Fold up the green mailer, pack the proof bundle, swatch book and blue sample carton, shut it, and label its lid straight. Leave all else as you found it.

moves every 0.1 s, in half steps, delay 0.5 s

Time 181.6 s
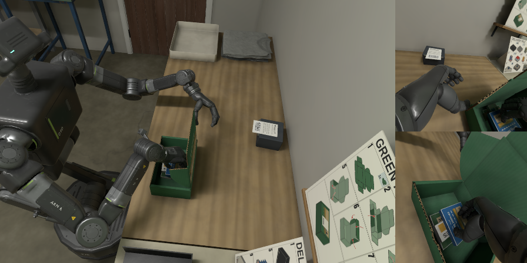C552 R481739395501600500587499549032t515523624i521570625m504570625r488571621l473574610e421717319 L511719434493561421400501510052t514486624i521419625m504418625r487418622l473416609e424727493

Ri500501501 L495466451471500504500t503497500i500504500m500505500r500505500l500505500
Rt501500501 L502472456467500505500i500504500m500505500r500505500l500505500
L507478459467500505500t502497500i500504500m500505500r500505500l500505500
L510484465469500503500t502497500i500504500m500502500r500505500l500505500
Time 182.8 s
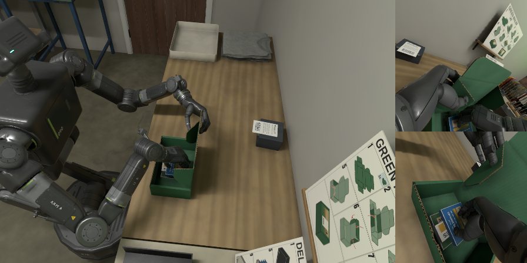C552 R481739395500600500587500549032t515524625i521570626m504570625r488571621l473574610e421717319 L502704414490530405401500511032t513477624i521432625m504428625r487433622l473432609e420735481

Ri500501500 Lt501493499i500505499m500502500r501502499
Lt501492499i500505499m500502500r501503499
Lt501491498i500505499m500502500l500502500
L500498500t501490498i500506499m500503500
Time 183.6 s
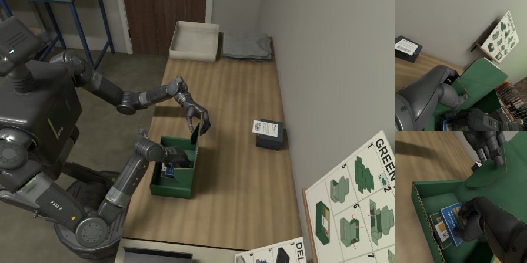C552 R481739395501600500587499549032t515523624i521570625m504570625r488571621l473574610e421717319 L503704412490524403401500510017t514468623i521436624m504435625r488437621l473435609e420736478

Lt500492498i500507498l500501500
Lm500502500r500501500l500502500
L497500503500500497500t501490497i499508498m500503500
L491502502500500494500t501488496i499509497m500504499
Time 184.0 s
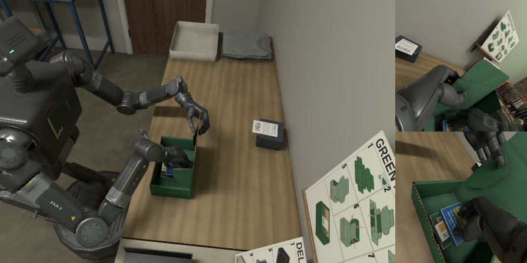C552 R481739395500600500587499549032t515524624i521570625m504570625r488571621l473574610e421717319 L503704412490524403401500510008t515462622i521439624m504438624r488439621l473437609e420736478

L486502502499500490500t501486495i499511496m500505498r500501500l500502500
L483504502499500490500t501485494i500512496m501506498
R496488498t502492501i500507500m500507500r500506500l500505500 L483506502499500490500t501484494i500513496m501507498r500502500
R497438500498502501500t502485500i500514499m500513499r500511500l500509500 L483508502499500490500t501483493i500514495
R497384505500510500500t501484500i500515499m500513499l500509500 L487508500499500493500t501481492m500508497r500502499l500502500
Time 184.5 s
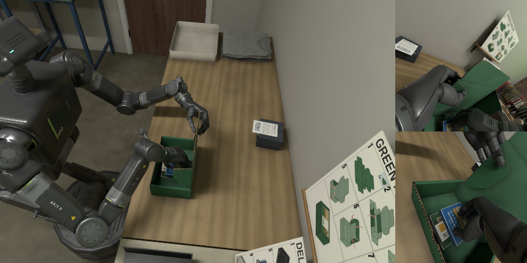C552 R481739395500600500587500549032t515524624i521570625m504570625r488571621l473574610e421717319 L503704412490524403401501510004t514460622i521441624m504441624r488440621l473440609e419736478

R491352513501522502500t499494500i500506500m500506500 L490506501t500479491i498515494m500509496r500502499
R484350522500536503500t498500500i500499501m500500501 Lt500478490r500502499
R481352527500544506500t499503500e569404559 Lt500477489i498516493m500509496l500502499
R481352530498550507500e570366550 Lt501476489i500517493m500510496l501503499
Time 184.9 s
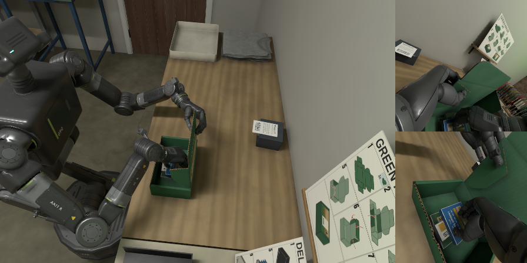C552 R481738395500600500587501549039t516520625i521574625m504574625r487574621l473576610e421717319 L500704413492524403401508510003t515460622i521442624m505441624r488440621l473441609e416738478

R479352531498552507500t500501500i500499500e564330540 Lt501475488
R486356533497552505500e547312539 Lt501474487i500518492m501510495l501502500
R503362534498546504500e525312542 Lt501472486m501510495
R536380535498536504500e504326541
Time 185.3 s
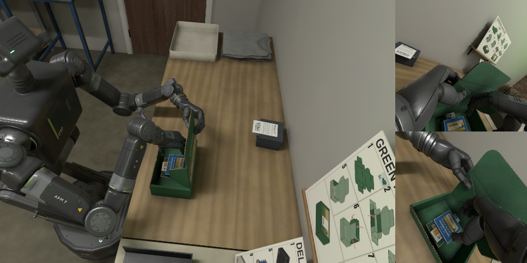C552 R479713397499600500594501535057t515511625i521583625m504582625r487582621l473583610e430707325 L499704413493524403401511510003t514460623i520443624m504442624r488441621l473442609e414739478

R573408535500520503500e491350545 Lt501471485m500511494r500503499l501503499
R600442527e485388544 Le497500500
R615470514e488430545 Lt502469484i497519491m500512494
R616494500e498468549
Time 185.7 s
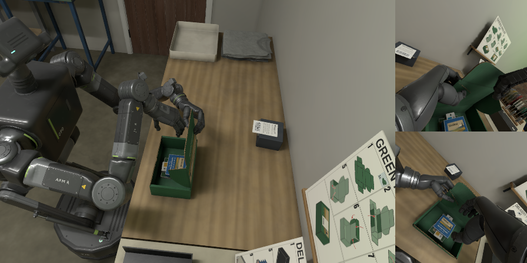C552 R476686403494600500600506503055t515512625i521581626m504581626r487582621l473583610e441679333 L499704413493524403401511510003t515460623i522443624m505443624r488441621l473442609e414740478

R612510495e502496551 Lt502468483i499520491
R584530496e502502536
R543554497e507518508 L497506500501500502500
R496558498e506522476
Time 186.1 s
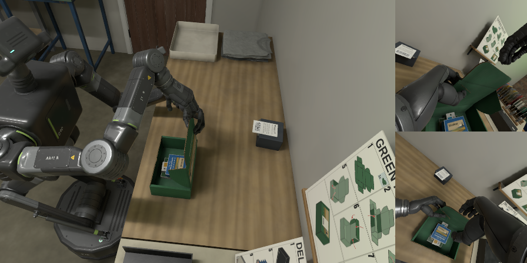C552 R490670409492600500599508490055t515512625i521581626m504581626r487582621l473583610e441650342 L499704413493524403401511510002t515460623i522443624m505443624r488442621l473442609e414739478

R460542500
R442526503
R437522504 Lt501469483m500513493
R443532502501500504500t499497500
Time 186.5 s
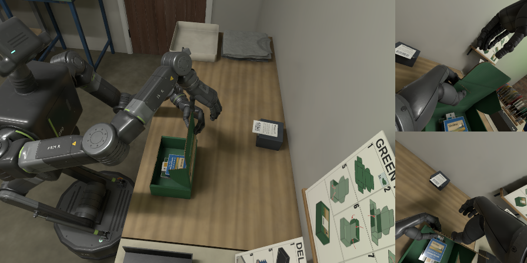C552 R509673409492600500599508490054t515512625i521581626m504581626r487582621l473583610e441646351 L499704413493523403401511510002t514460623i519443624m504443624r488442621l473443609e414739478

R451542495502500511500
R461552489502500517500t499494500 Lt502466482i500517492m502511494
R472558480501500520500t498492500
R482558473501500520500t496491500
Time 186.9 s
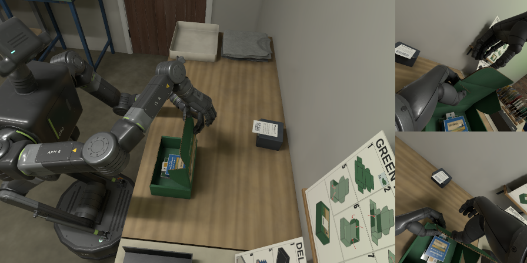C552 R502680410493600501599507490051t516515624i521581626m504581626r487582621l473583610e441649346 L498704413493523403401511510002t514461623i520444624m504443624r488442621l473443609e414740478

R491556468501498520500
R497550469502498517500t496494500e500524479
R502546469500498516500t496497500
R508540469500500513500 L502506499t501467482i503518491m500512493l500502499
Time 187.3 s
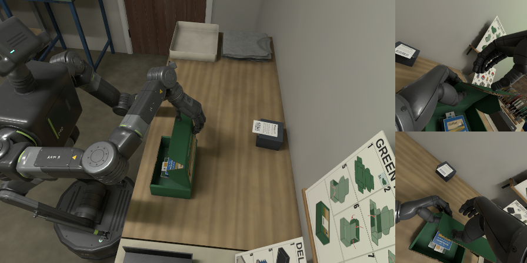C552 R493689409485599502598515490051t518516624i521581626m504581626r487582621l473583610e442654340 L498704413492523403401511510002t513462623i517445624m504444624r488442620l473443609e414740478

R508540469500500513500t499506500i500498500m500499500
R506532474501500510500t500511500i500496500m500497499r500494500l500494500
Rt500512500
R501508492t499510500
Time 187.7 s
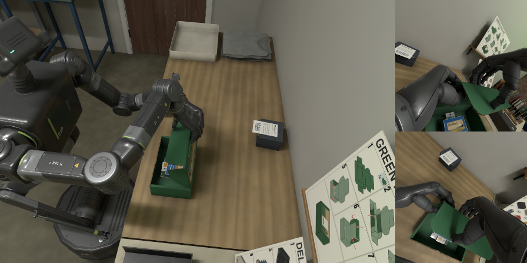C552 R491697404475597503596525490059t516507624i521581626m504581626r487582621l473583610e442658337 L498704413493523403401511510002t513461623i517445624m504444624r488442620l473443609e414739478

Ri500496500m500498500r500499500
hold
Rt498507499 Lt501468484
Ri499498499 Lt500475489i502515494m502509495l501501500
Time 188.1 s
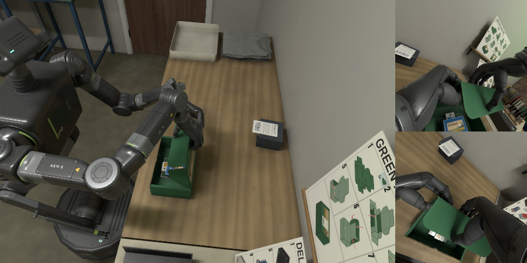C552 R493703399468595504594533490057t516509624i521580626m504580625r488578621l473579610e442662334 L498704413493523403401511510002t513461623i518444624m502444624r488442620l472443609e414739478

Rm500499500 Lt500491497i501505498m501503498r500501500l500501500
Rt498506500 Lt500501500i499499500m500499500r500499500l500499500
Rt498504500i500499500m500500501 L499504498i498499500m499499500r500498500
Rt498503500 L499502498t499501500i499498500m499498500r500498500l500498500
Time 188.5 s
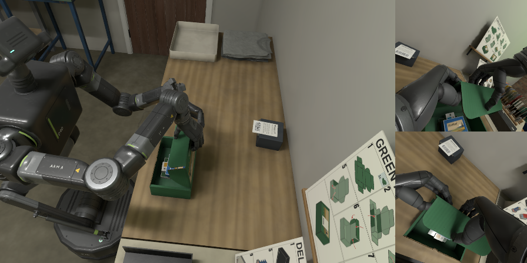C552 R493703399468595504594532490055t516510625i522580626m504580625r488578621l473577610e442662334 L498704413493523403401511510002t513461623i518444624m502444624r488442620l472443609e414739478

Rt498503500i500500501m500501500r500500501 Lt499501500i500498500m499498500r500497500l500497500
R499502496t498502500 L499498498t499502499i500497500m500497500r500497500l500497500
L498498504t500510500i501491501m500492501r500494500l500492500
Rr500499500 L498498510t501517500i502485501m500490501r500488501l500488500
Rt498503500m500499500 L497498515t502522500i502483501m501486501r500484501l500485501
Rt498504500i500498499r500499499 L497498515t502508500i502498500m502498500r500497501l500496500
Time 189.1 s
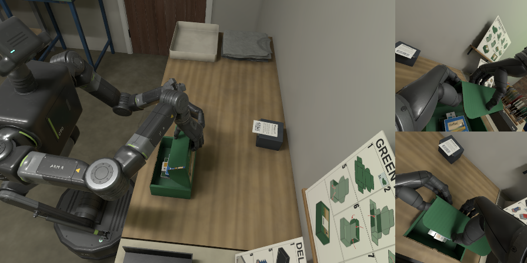C552 R493703399468595504594532490056t516509624i521580625m504580626r488578621l473577610e442662334 L499705413493524403401511510007t514464624i517442624m502442624r487441621l472441609e414739478

Rt498505500 L497498518500502500500t502506500i502498500m502496500r500497500l500496500
L498498523t501507500i501495500m501493500r500495500l500493499
L501500531t501510499i501491500m500489500r500491500l500489500
L501500538t500506500i500493500m500492500r500493500l500493500
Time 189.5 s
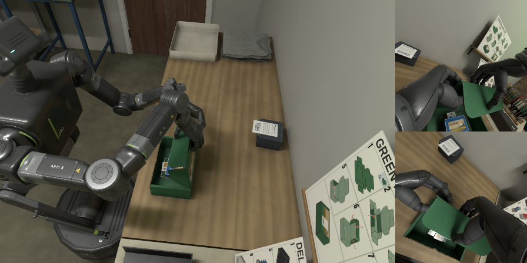C552 R493703399468595504594533490057t516509624i521580626m504581625r488578622l473577610e442662334 L499705414493524403401510510031t514478624i519430625m502432625r487431621l472431609e414739479

L500500543t500498501l500497500
R495502497499500496500 L499498548t499494501
R479506500498500483500t497505500 L495496571503500497500
R460514503497500469500 L488494593506504495500t500498500i500503500m500503500r500503500l500502500
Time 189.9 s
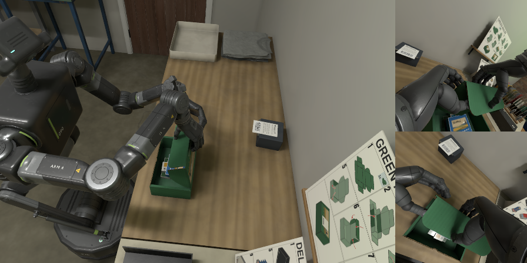C552 R493703399467594504594533490056t516509624i521580625m504580625r488578621l473577610e442662334 L499705418492524403401510511047t516488624i521426625m504426625r487425622l472424609e413739481

R447520503496500456500 L477494596518512484500t500495500i500505500m500505500r500505500l500505500
R444524503495500454500t498503500 L470494581530520474500t500495500i500505500r500505500e504472557
R446530502495498454500i500500501 L469494559539526466500t500495500i500504500m500505500r500504500l500504500
R450534501495498454500t499502500 L468496546542528463500t500496500
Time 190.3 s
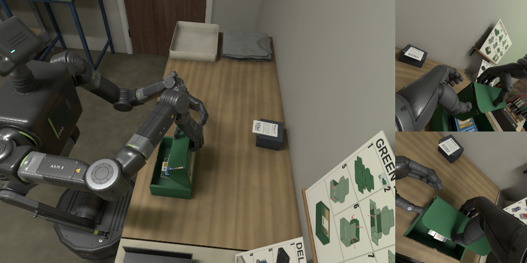C552 R493703399468595504594532490056t516509624i521580625m504580625r488578621l473577610e442662334 L499705426492524403401510511057t515491624i521419625m504419625r487419622l472417609e413738485

R452536502496500453500r500500501e499514496 L470496539542528463500t500496500i500503500m500501500
R454540502496500453500i500499500 L470496536542528466500t501487498i500507499m500503499l500501500
R457544503495500454500 L469496535542528466500t500499500i500501500m500501500
R462546501495500454500r500499499 L468496533541528465500i500498500m501500500
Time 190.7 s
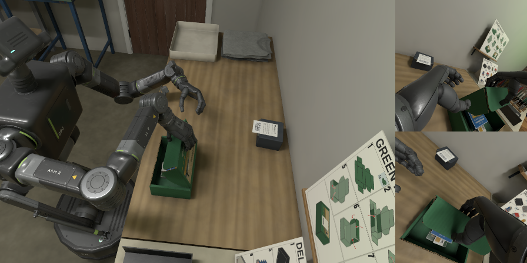C552 R486706400491600501599509489055t515510624i521580625m504581625r488578621l473577610e440663327 L496705443489534407403517518048t515486624i521423625m504423625r487423622l472421609e411735496

R467548502495500454500 L466498534542528463500m500499501
R472548501496500456500t499502500e511536538 L469498532539524466500m500499500
R476548500495500457500 L479498521527516479500
R477544501496500464500r500500501
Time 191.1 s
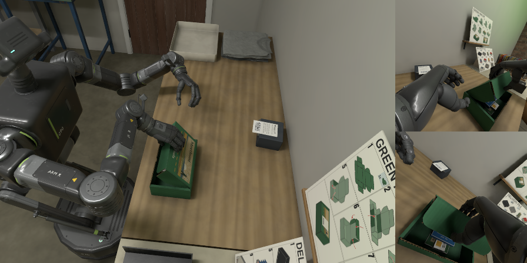C552 R478712401521598498597479489056t515510624i521581626m504581625r488579622l473577610e439665325 L490706452485561422414531541038t516479624i521427625m504426625r487425622l473423609e414728504

R481534503499500493500 L497498500502502499500
R484522503502500527500
R487512503505500549500t499506500i500496500m500498500r500499499e494496471
R487514503506498556500t500506500i500495500r500498499e492492470
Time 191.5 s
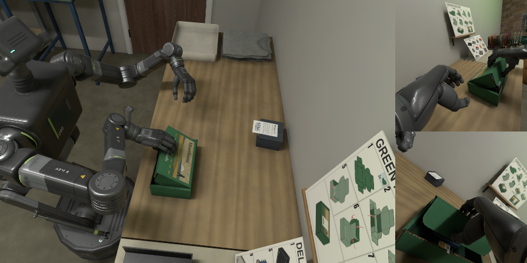C552 R473720401548588495587452491056t515510624i521580626m504580625r488578621l473577610e441672330 L485706459490582444431535563040t515481624i521426625m504426625r487425622l473423609e414722511

R491512502505498551500t501501500i500500499m499500500r500503500l500506500
R493514501505500546500m500500499
R494518500505500533500i500503500
R496518498503500521500m500499500
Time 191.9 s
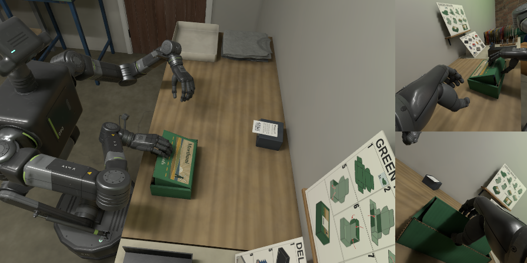C552 R469727402550586494586449491055t514511624i521581626m504581625r487579622l473577610e441677332 L484707461491585448435534567040t515481624i521425625m504426625r487425622l473423609e414722513

R496514498502500511500t500499500m500498500r500501500
R497500497501500504500t500503500i500497500m500498501r500497500l500499500
R498468486501496502500t500505500i500495500m500495500r500495500l500497500
R499438469506490500500e484462448
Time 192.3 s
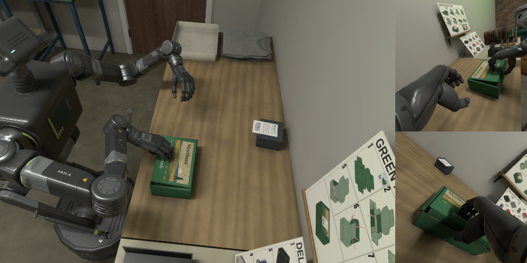C552 R467730402524597497597476490053t515514624i521580625m504583625r487580622l473582610e440677328 L484707461491585448435534567040t515481624i521425625m504426625r487425622l473423609e414722513

R503432426513476500500t500504500i500495500m500495500r500496500l499497500e449460383
R503450387520464501500t500504500i500497500m500499500l499496500e401472321
R502466358524454500500t499500500m500499500l500501500e352484295
R501470351527452501500t500505499i500496499m500498499l500498500e322488315
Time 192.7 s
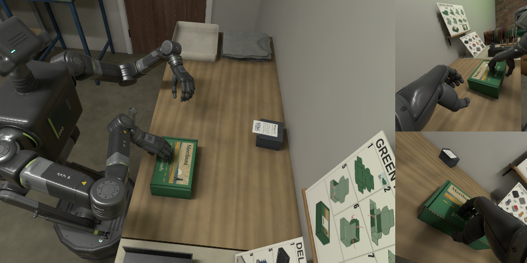C552 R466732402514599499599486490052t515514624i521581626m504582625r487580622l473583610e440677326 L484707461491585448435534567040t515481624i521425625m504426625r487425622l473423609e414722513

R500472362524454500500t499500500i500499500m500499500l500501500e323488357
R502474380521460500500t500505499i500497499m500499500l500498499e346480401
R503478394521462500500t500498500i500501500m500499500e372482434
R506480400521466500500i500501500m500499500e394488454
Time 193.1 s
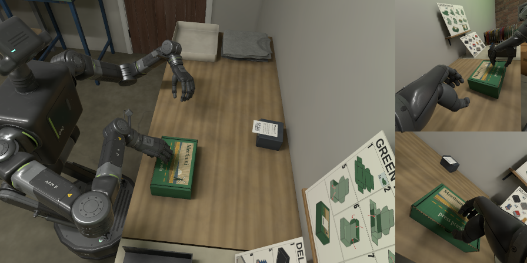C552 R466723392513599507599487502043t515519624i521575626m504577625r487576622l472579610e431672308 L484707461491585448435535567040t515481624i521425625m504426625r487425622l473423609e414722513

R505480405518470500500
R505482408516472500500
R504482404517468501500e454526487
R503480394520462501500e474538494
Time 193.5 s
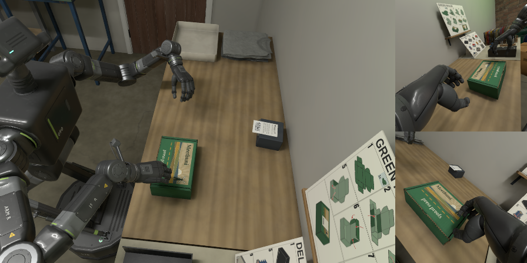C552 R466717365506596526594485531038t515522624i521572625m504576625r487575622l473578609e395668277 L483706460491585448435534567040t515481624i521425625m504426625r487425622l473423609e413721513

R502478398520462499500
R499482429516472497500
R498490467
R498496494
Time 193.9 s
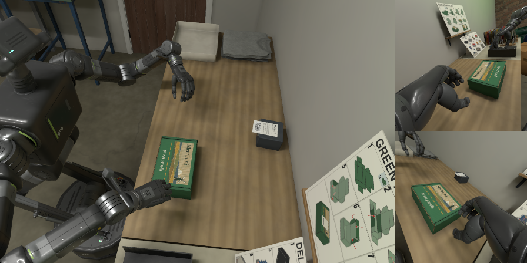C552 R467714347500592538587481546040t515519624i521574625m504575625r487575622l473577609e382670273 L484707460491585448435534567040t515481624i521425625m504426625r487425622l473423609e414721513

hold
hold
hold
R498498501
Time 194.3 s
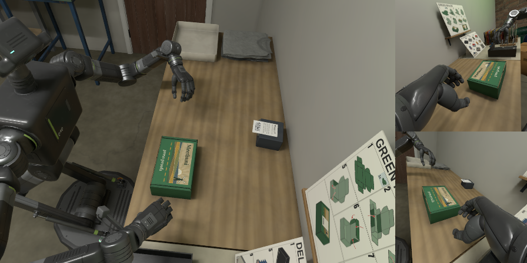C552 R468711332493588547576474559040t515519624i521574625m504575625r487575622l473577609e380674272 L484706460491585448435534567040t515481624i521425625m504426625r487425622l473423609e414722513

hold
hold
R500498503 L500500503
hold
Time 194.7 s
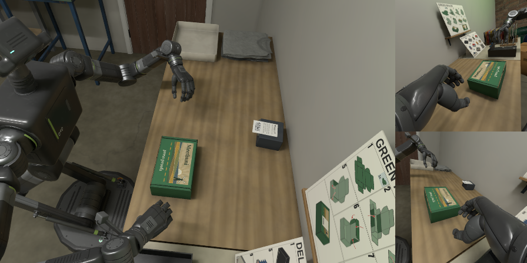C552 R468710331492588548575474561040t515519624i521574625m504575625r487575622l473577609e380674272 L484707460491585448435534567040t515481624i521425625m504426625r487425622l473423609e414722513

R500498503
hold
L498498501
hold
Le495488515
Le488472535
Le482458553
Le479452555
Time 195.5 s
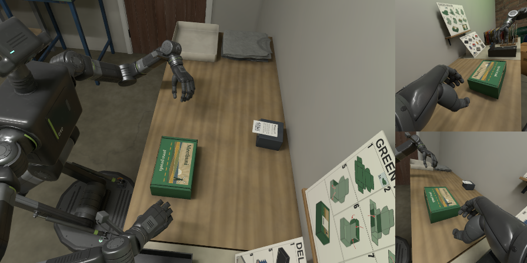C552 R468710331492588548575474561040t515519624i521574625m504575625r487575622l473577609e380674272 L484707461491585448435534567040t515481624i521425625m504426625r487425622l473423609e414722513

Le482448553
Le487460537
hold
hold
hold
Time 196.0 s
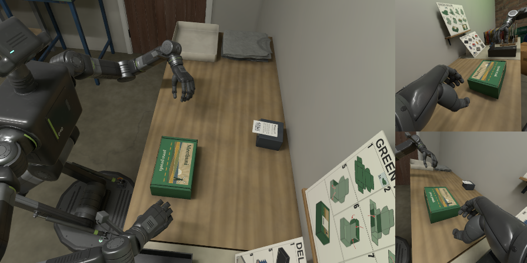C552 R468710331492588548575474561040t515519624i521574625m504575625r487575622l473577609e380674272 L484707461491585448435534568040t515481624i521425625m504426625r487425622l473423609e412717518

hold
B499502495
B498508484
B497515468
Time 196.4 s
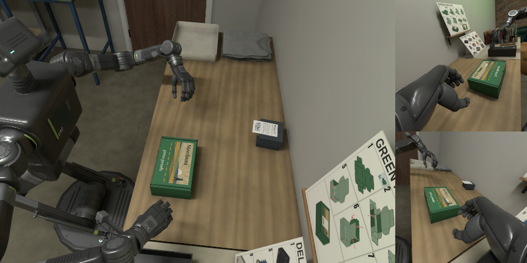C552 R468710331492588548575474561040t515519624i521574625m504575625r487575622l473577609e380674272 L484707461491585448435534567040t515481624i521425625m504426625r487425622l473423609e409710525

B496523453
B495529441
B494534432
B494536426
B494537422
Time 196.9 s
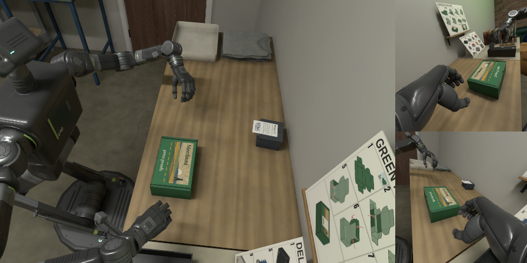C552 R465711329493587548577474558040t515519624i521574625m504575625r487575622l473577609e374674275 L485707458490585449436534569040t515481624i521425625m504426625r487425622l473423609e414710526

B494536424
B494535428
B495532435
B496526446
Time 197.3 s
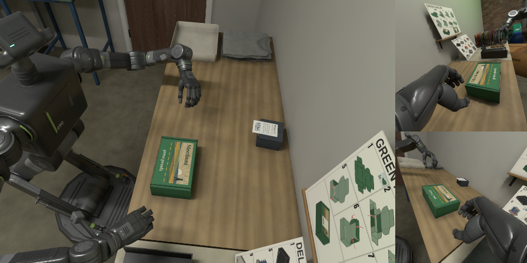C552 R452710326500588548584474547040t515519624i521574625m504575625r487575622l473577609e356674283 L490707451482585450447534578040t515481624i521425625m504426625r487425622l473423609e428710527

B497519460
B497512474
hold
hold
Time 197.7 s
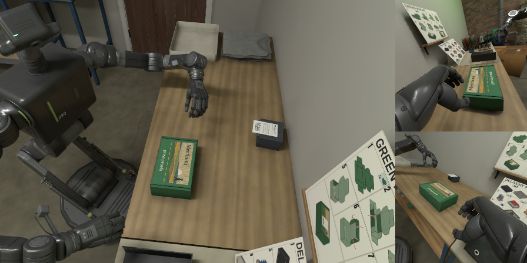C552 R432710323511588547593474527040t515519624i521574625m504575625r487575622l473577609e329674302 L496707437472585455465534587040t515481624i521425625m504426625r487425622l473423609e452710525

hold
hold
hold
L508500506499496498500t500499500r500501500
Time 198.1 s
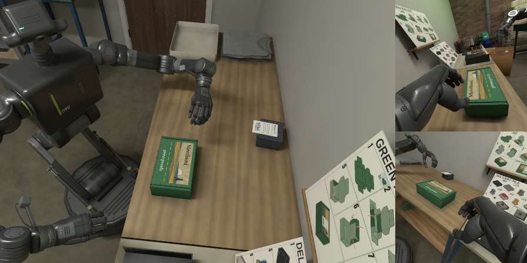C552 R421710324516588545595474516040t515519624i521574625m504575625r487575622l473577609e316674316 L498707429467585459476534591040t515481624i521425625m504426625r487425622l473423609e465710522

L541508520491476489500t500495500i500505500m500505500r500505500l500505500
L582518537481454482500r500505500
L610526551476438476500t500499500i500501500m500499500
L617528552475434474500t500491498i500504499m500501499
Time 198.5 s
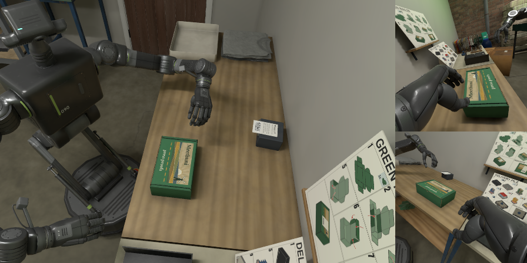C552 R420710324517588545595474515040t515519624i521574625m504575625r487575622l473577609e315674316 L498707428467585459477534591040t515481624i521425625m504426625r487425622l473423609e465710521

L618530551475432474500t500499500i500501500m500501500
L618530548475434474500t500494499i500504500m500503500
L620530547474432473500t501488497i500507498m500504499
L619530545475432471500t500502500i500499500m500501500
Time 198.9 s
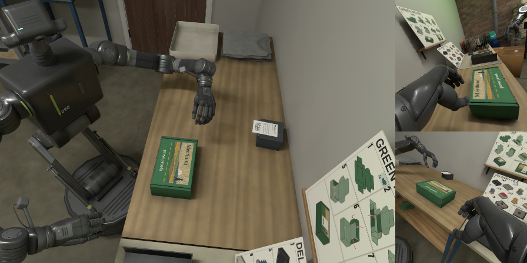C552 R420710324517588545595474516040t515519624i521574625m504575625r487575622l473577609e315674316 L505708431477584451467540585033t515477624i521429625m504429625r487429622l473427609e462712525

L613530542476434473500i500497501
L605528539478440474500t499509502
L573520527484458482500
L537510513492478491500
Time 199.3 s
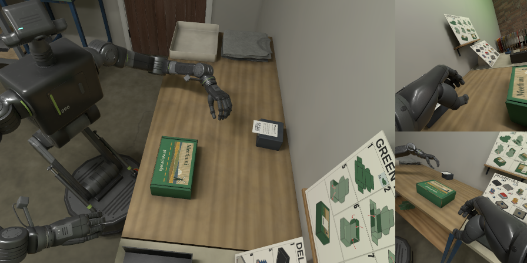C552 R420710324517588545595474516040t515519624i521574625m504575625r487575622l473577609e315674316 L529713440514576436444559558028t515473624i521431625m504430625r487430622l473428609e452720529

L513500502497490497500
L503498500
hold
hold
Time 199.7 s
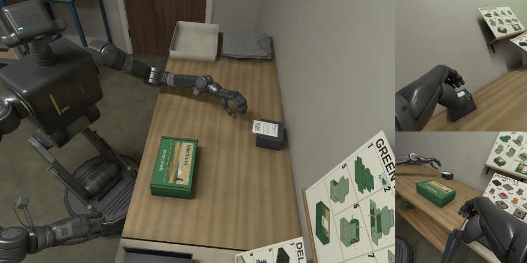C552 R420710324517588545595474516040t515519624i521574625m504575625r487575622l473577609e315674316 L552718448552560439439576522028t515474624i521431626m504431625r487430622l473428609e447731519

hold
hold
hold
L499498498
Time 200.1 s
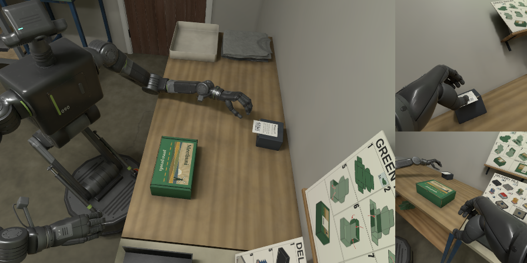C552 R420710324517588545595474516040t515519624i521574625m504575625r487575622l473577609e315674316 L557720450560556443440579513030t515475624i521430626m504431625r487430622l473428609e446735512

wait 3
L506514498499502496500
L515530495496502490500
L520546493497500487500t500499500i500503499r500501500l500501500
L526550496497498487500i500502499r500504500l500504500e554412572
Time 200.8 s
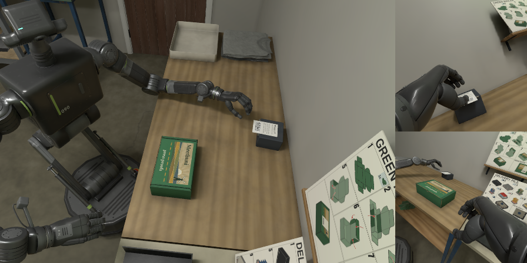C552 R420710324517588545595474516040t515519624i521574625m504575625r487575622l473577609e315674316 L557720450560556443440579513030t515475624i521430626m504431625r487430622l473428609e446735511

L528552499497498487500t500494499i500504499m500501500e559416547
L531548502497500487500t500497500i500502500m500502500
L534536494498500489500i500499500m500500501
L539520490499500493500t500502501i500498501
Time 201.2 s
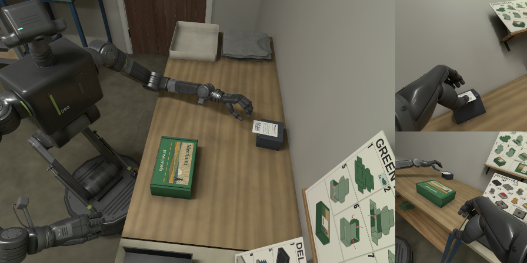C552 R420710324517588545595474516040t515519624i521574625m504575625r487575622l473577609e315674316 L558723448562553442443581513030t515475624i521431626m504431625r487430622l473428609e448733515

L543510489499500496500t500501500i500499500m500499500
L539506490t501495499i500503500m500502499
L524502495t500499500i500502500m500503500
Lt500497500i500501500m500501500
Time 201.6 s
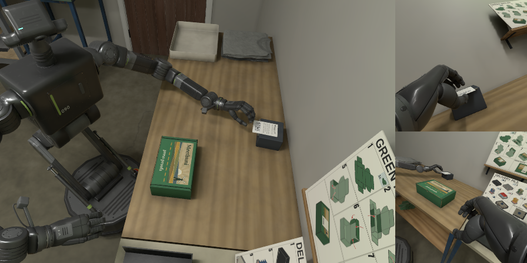C552 R420710324517588545595474516040t515519624i521574625m504575625r487575622l473577609e315674316 L564732448567546441450586511023t515471624i521434625m504432625r487434622l473432609e457719524

Lt500502500
Lt500497500i500504500m500505500r500504500l500504500
Lt500497500m500505500r500505500l500505500
Li500504500m500505500r500505500l500505500
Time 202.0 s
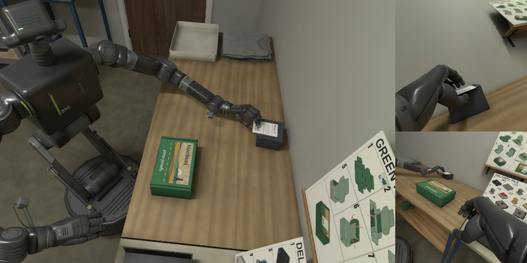C552 R420710324517588545595474516040t515519624i521574625m504575625r487575622l473577609e315674316 L572735446568544441453587510022t515470624i521434625m504433625r487434622l473432609e464715516

Lt500497500i500505500m500505500r500505500l500505500
Lt500497500i500505500m500505500r500505500l500505500
Lt500497500i500505500m500505500r500505500l500505500
Lt500497500i500505500m500505500r500505500l500505500
Lt500497500i500505500m500505500r500505500l500505500
